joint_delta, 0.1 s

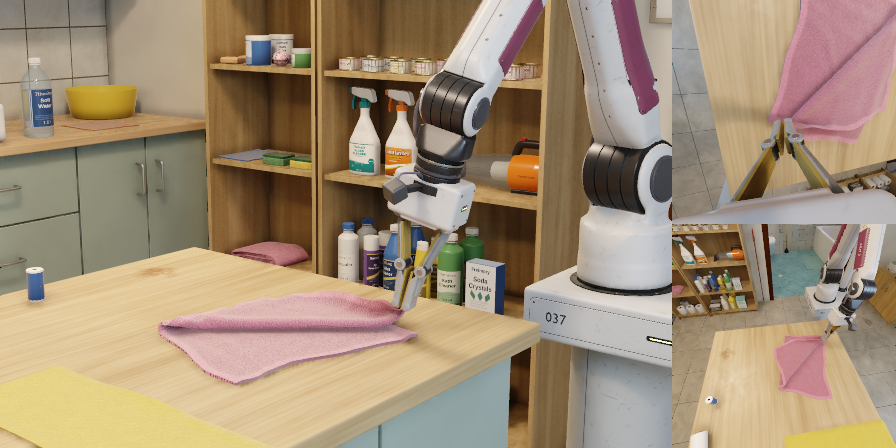R joints 12 16 125 -22 36 -4, 411 -145 920, 4 -24 -97, 17 -95 24, 2. Camera 1535 660 1331, -75 -62 -22, -64 77 0

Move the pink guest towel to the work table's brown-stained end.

R495530516476457534498
